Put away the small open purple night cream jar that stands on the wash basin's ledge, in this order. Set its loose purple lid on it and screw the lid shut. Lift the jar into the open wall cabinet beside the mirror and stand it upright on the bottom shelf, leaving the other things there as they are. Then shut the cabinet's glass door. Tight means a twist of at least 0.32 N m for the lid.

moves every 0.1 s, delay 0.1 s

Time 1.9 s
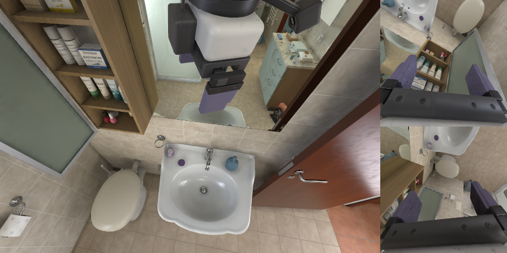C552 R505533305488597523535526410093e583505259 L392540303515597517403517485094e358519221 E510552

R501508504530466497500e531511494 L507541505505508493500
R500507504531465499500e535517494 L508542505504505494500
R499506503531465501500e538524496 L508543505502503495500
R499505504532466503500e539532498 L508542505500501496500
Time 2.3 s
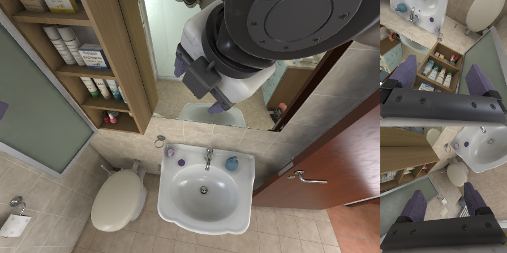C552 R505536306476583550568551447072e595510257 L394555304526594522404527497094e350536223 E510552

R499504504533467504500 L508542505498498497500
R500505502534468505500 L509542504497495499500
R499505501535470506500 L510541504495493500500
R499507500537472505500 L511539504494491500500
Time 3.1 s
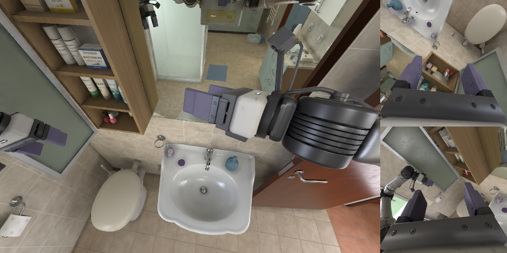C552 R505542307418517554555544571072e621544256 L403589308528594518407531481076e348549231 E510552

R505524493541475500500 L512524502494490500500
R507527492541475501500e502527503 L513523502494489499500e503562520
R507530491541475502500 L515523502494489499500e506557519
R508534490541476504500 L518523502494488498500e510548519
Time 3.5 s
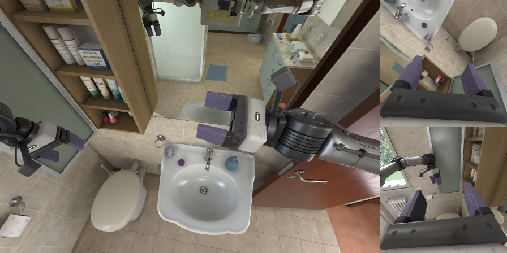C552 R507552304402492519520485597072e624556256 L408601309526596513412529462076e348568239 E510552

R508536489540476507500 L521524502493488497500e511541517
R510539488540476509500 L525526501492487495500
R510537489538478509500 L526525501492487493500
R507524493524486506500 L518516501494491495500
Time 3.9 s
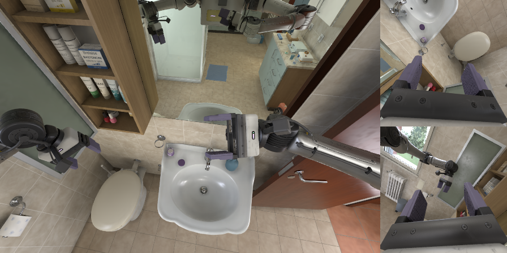C552 R511566300403485482495438579072e621571261 L416610310527596509420528447076e352587246 E510552

R502509497509494503500
hold
hold
hold
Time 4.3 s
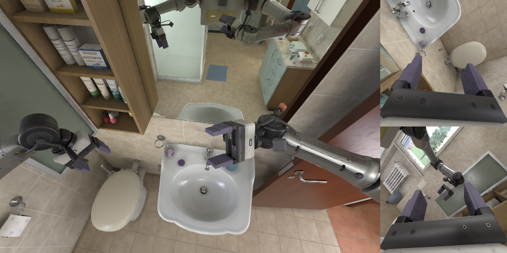C552 R513574298409486462490418556072e618576263 L422616311532595505428528437076e355592249 E510552

hold
R505518496516491505500 L515510500497494495500
R510536491532481510500 L530520500493488490500
R513547489538477513500e478521515 L539525500491487486500
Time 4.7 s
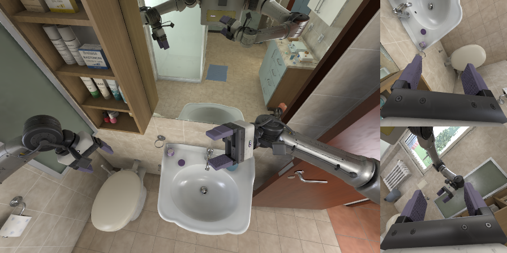C552 R514579297413488452489410543072e617578264 L426618311536593504433529432076e355593249 E510552

R513548489539476513500e479517513 L539522501491487485500
R514549490540476511500e481515511 L540520500491487484500
R514549491540475509500e483509510 L540518499492488483500
R515549492539474507500e485503510 L540517499493489483500
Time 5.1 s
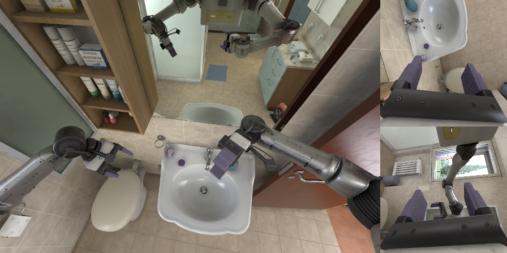C552 R520599292435510425502401485072e608586269 L442628311555583501454532417076e362607252 E510552

R515549494538472505500 L540515500493490482500
R516549497536470502500 L540514499493491481500
R517549500535468501500 L540514499493491481500
R518549504533465501500 L539514498494491481500
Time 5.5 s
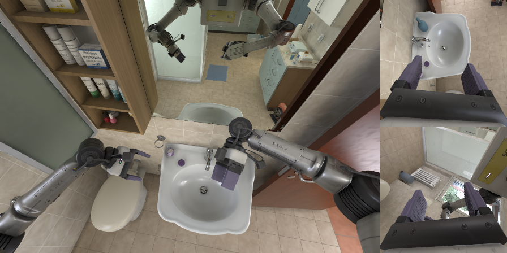C552 R527620290467550420524422442072e603587272 L459634311575566503475532409076e371621250 E510552

R519549509531464501500e490500506 L538514498495491481500
R519550513529463502500e492500505 L538515497496491480500
R519549517528462503500e496502502 L538516496496492480500
R518548520528462504500e501505498 L538516495496492481500
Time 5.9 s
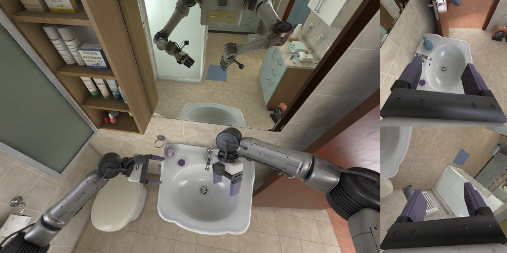C552 R534640294503581441560452436072e599587275 L475640310590543509496529404076e382635245 E510552

R516548523528463506500e505507495 L538516495495491481500
R514546525529464507500 L539515493494489482500
R513544525529465507500 L538515492493489483500
R510541525529467507500 L535514493492489485500
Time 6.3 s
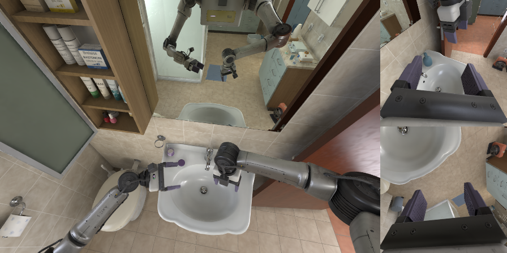C552 R540658303516596478588476459072e600590273 L490646308596521518513522403076e397648235 E510552

R508536523528471507500 L532513494492490487500
R506530519525476507500 L528510495493491489500
R504523515520481507500 L522509495494492491500
R502517511515487505500 L515506497496494494500e523508485
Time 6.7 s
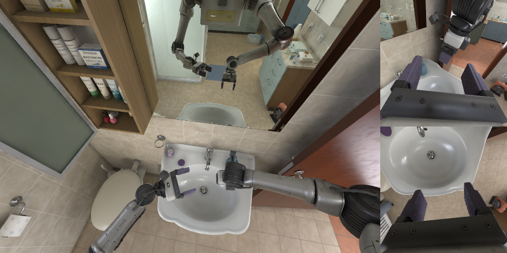C552 R544673312506597522600495495072e607596267 L503651305595505531530507405076e412656225 E510552

R502511508510492503500 L510504498497497496500
R501506504505496502500 L505501500
R501501502502499501500
L500500500
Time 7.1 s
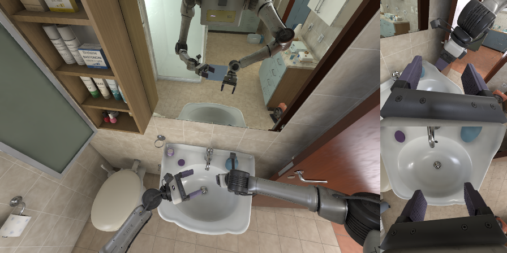C552 R544678316497593537600499509072e610599263 L508653304593500536536500407076e419658221 E510552

hold
B501500501
B505500508
B513500520
B523500535
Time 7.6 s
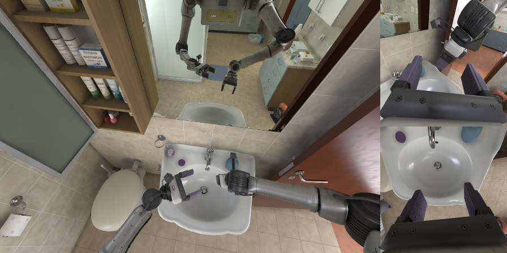C552 R544678316497593537600500509072e610599264 L508653304593500536536500407076e419658221 E510552

B532500549
B539499561
B544496569
B546494574
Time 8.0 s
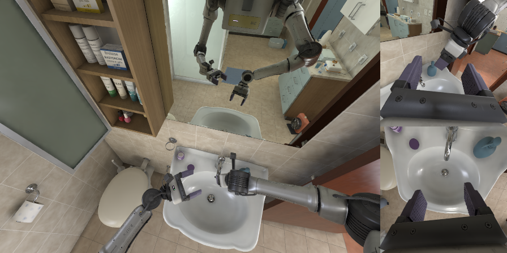C552 R544678316497593537600500509072e609599268 L508653304593500536536500407076e418658221 E510552

B546492575
B543490574
B539489568
B533488560
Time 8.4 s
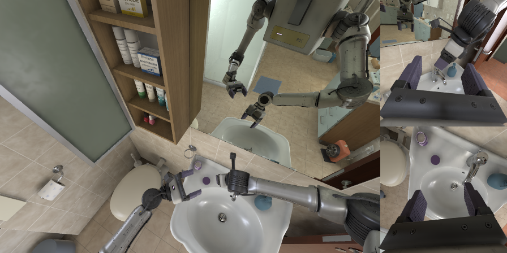C552 R544678316497593537600500509072e610599263 L508653304593500536536500407076e418658221 E510552

B526489549
B518492536
B510495521
hold
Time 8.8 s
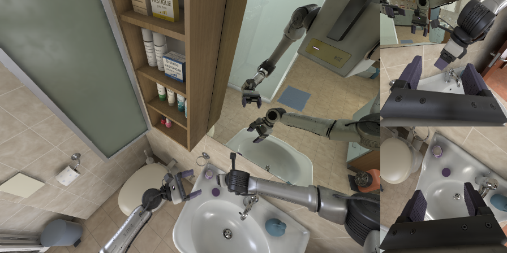C552 R545678316497593537600500509072e610599263 L508653304593500536536500407076e418659221 E510552

hold
hold
hold
hold
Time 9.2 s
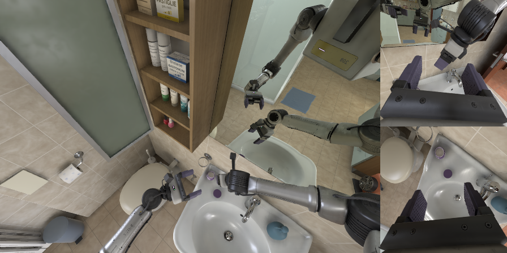C552 R544678316497593537600500509072e610599263 L508653304593500536536500407076e419658221 E510552

R500501500 L500501500
R500503500e500503500 L500503500e500503500
R500508500e500508500 L500508500e500508500
R500513500e500513500 L500513500e500513500
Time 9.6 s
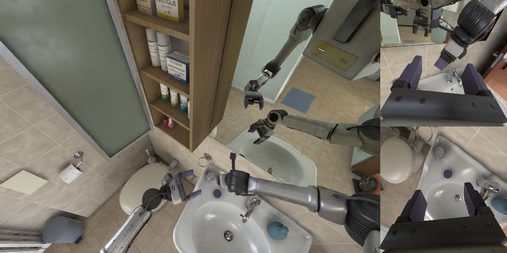C552 R544678316497593537600500509072e610599263 L508653304593500536536500407076e419658221 E510552

R500517500e500517500 L500517500e500518500
R500520500e500520500 L500520500e500521500
R500524500e499523500 L500524500e500522499
R500526500e499524500 L500527500e501522499
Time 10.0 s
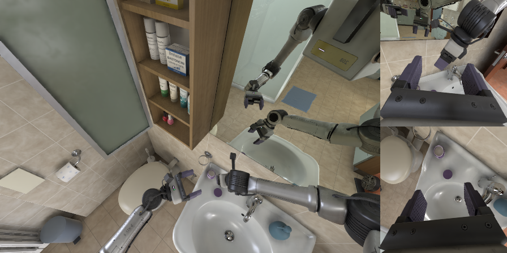C552 R544679316497593537600500509072e610598263 L508653304593500536536500407076e419657221 E510552

R500526500e499524500 L500526500e501522499
R500523499e500523500 L500523500e500522500
R500521499e500522500 L500520500e499522500
R500521500e500522500 L500521500e499522500
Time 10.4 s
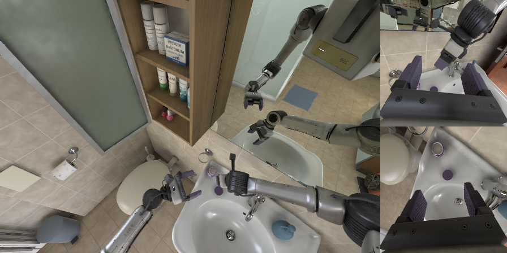C552 R544680316497593537600500509072e609600263 L508655304593500536536500407076e419659220 E510552

R500522500e500522500 L500522500e500522500
R500522500e500522500 L500523500e500522500
R500521500e500522500 L500521500e500522500
R500521500e500522500 L500521500e500522500
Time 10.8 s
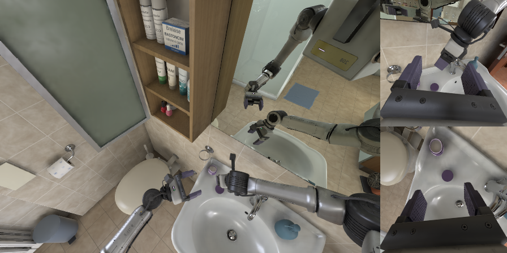C552 R544680316497593537600500509072e609599263 L508655304593500536536500407076e419657220 E510552

R500523500e500522500 L500522500e500522500
R500522500e500522500 L500522500e500522500
R500522500e500522500 L500522500e500522500
R500522500e500522500 L500522500e500522500
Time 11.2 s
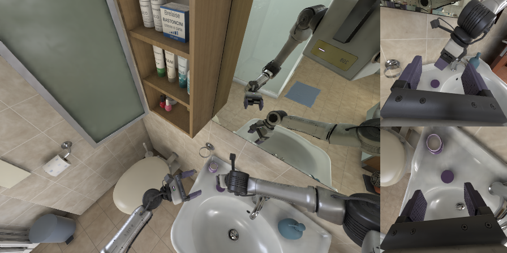C552 R544680316497593537600500509072e609599263 L508655304593500536536500407076e419657220 E510552

R500521500e500521500 L500521500e500522500
R500520500e500521500 L500521500e500522500
R500522500e500522500 L500522500e500522500
R500522500e500522500 L500522500e500522500
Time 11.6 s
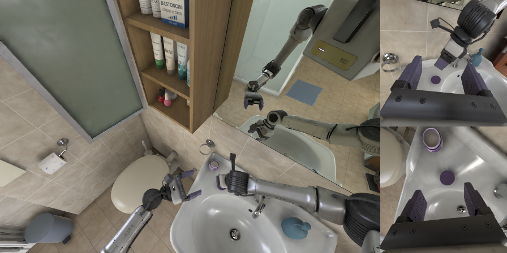C552 R544680316497593537600500509072e610599263 L508655304593500536536500407076e419657220 E510552

R500522500e500522500 L500522500e500522500
R500521500e500522500 L500521500e500522500
R500522500e500522500 L500522500e499522500
R500522500e500522500 L500522500e499522500
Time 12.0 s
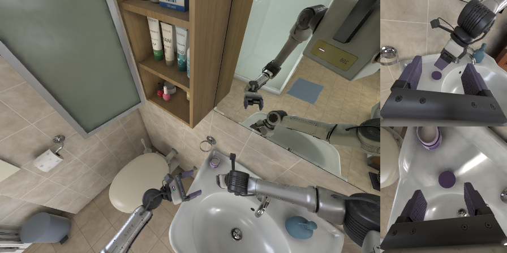C552 R544680316497593537600500509072e610600263 L508655304593500536536500407076e419659220 E510552

R500521500e500522500 L500521500e500522500
R500519500e501520500 L500518500e499522501
R500515500e502517500 L500515500e498520501
R500510500e501512500 L500511500e499514501
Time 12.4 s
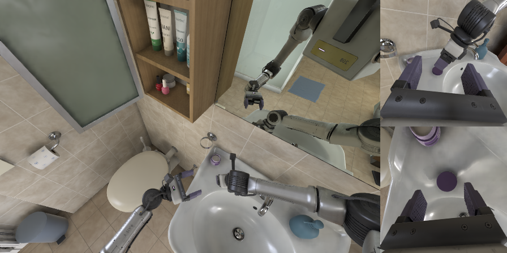C552 R544679316497593537600500509072e610598263 L508654304593500536536500407076e419657221 E510552

R500505500 L500505500
hold
hold
hold
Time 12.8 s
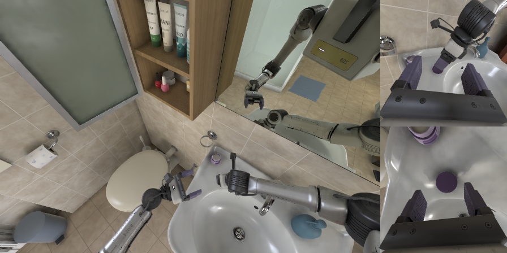C552 R544678316497593537600500509072e610599263 L508653304593500536536500407076e418659221 E510552

R500501500499500500496
R501503501497500500500
R501506503493500499500
R501509504489500499500
R501511504485500499500
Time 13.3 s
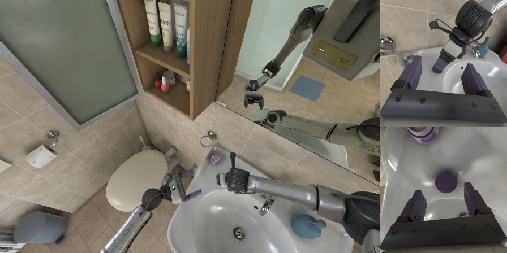C552 R545679316497594534600500509072e609599264 L508653304593500536536500407076e419658221 E510552

R502513504484500499500
R502514504484500499500
R501516504486500499500
R500516503488500499500
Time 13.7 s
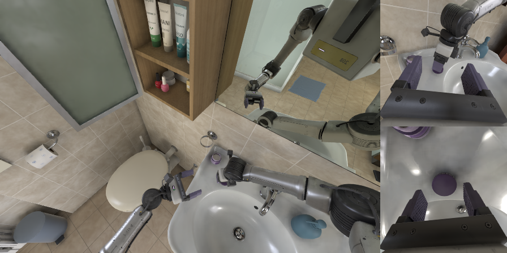C552 R545684318499599514600500509070e602599269 L508653304593500536536500407076e419658221 E510552

R500516502
R501515500498500500500
R501510499
R500504500
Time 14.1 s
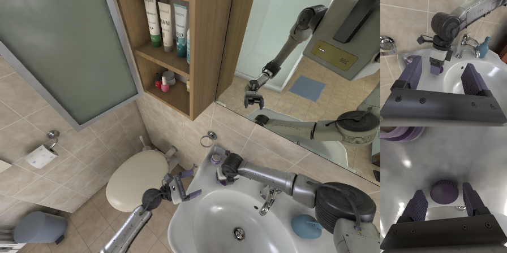C552 R545691319500600500600500509068e596603270 L508653304593500536536500407076e419658221 E510552

hold
hold
R500500500500500500460
R501500499500500500460
R500500500500500500460
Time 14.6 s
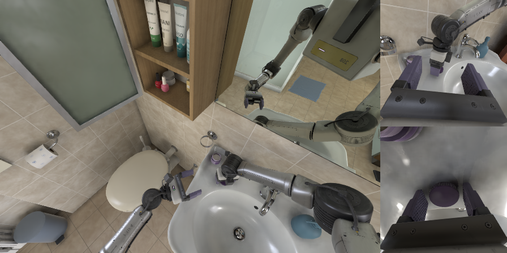C552 R545692319500600500600500509068e596603270 L508653304593500536536500407076e419658221 E510552

hold
hold
R500500500500500500460
R500500500500500500460
